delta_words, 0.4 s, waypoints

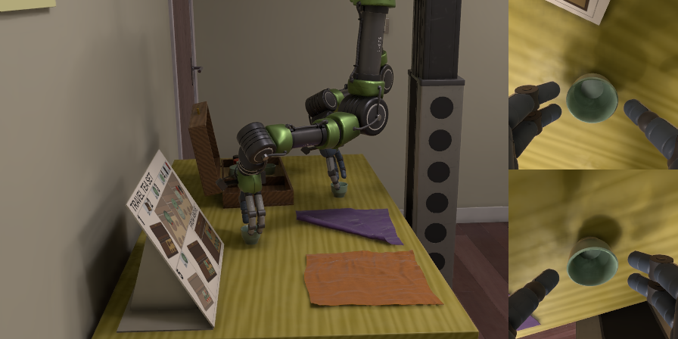R 237 567 1841, 27 96 3, 23 -9 97, 65, tips 0 -41 145, 12 41 146, -12 40 146. L -28 568 1497, 0 100 0, -31 -1 95, 59, tips 0 38 145, 12 -39 147, -12 -38 146. Base. Camera 619, -1 27 96, 100 3 0

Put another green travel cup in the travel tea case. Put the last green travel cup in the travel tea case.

R down 17 tipaway 0 open 1t500500500i500500500m500500500 L down 16 tipaway 0 close 1t500500500i500502500m500500500 B500500500
